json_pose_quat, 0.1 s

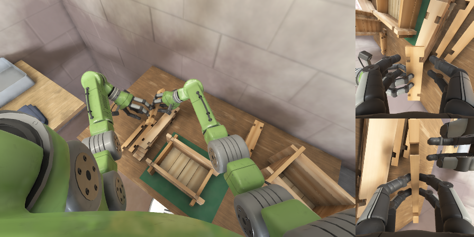R 539 227 127, -1 71 -70, 1 70 71, 8, tips 19 -11 146, 18 13 146, -18 13 146, -18 -11 146. L 469 271 150, 0 -71 -71, 0 71 -71, 59, tips 18 38 146, 18 -37 146, -18 -38 147, -18 38 147. Base. Head 13 60. Camera 99 17 831, 48 11 -87, 22 -97 0
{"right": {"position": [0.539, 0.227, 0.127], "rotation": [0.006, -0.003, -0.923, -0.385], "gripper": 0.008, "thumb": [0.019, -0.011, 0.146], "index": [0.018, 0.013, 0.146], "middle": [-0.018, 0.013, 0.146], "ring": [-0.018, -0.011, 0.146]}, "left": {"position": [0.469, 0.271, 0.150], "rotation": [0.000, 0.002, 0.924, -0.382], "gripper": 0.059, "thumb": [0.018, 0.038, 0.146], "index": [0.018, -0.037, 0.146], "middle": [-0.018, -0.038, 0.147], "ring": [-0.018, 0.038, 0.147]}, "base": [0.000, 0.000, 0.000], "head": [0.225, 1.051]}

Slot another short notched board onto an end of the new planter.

{"right": {"position": [0.522, 0.220, 0.130], "rotation": [0.003, -0.016, -0.935, -0.355], "gripper": 0.000, "thumb": [0.019, 0.022, 0.126], "index": [0.018, -0.031, 0.114], "middle": [-0.018, -0.031, 0.114], "ring": [-0.018, 0.031, 0.114]}, "left": {"position": [0.481, 0.288, 0.178], "rotation": [-0.001, 0.003, 0.924, -0.382], "gripper": 0.061, "index": [0.018, -0.038, 0.146], "middle": [-0.018, -0.039, 0.147]}}
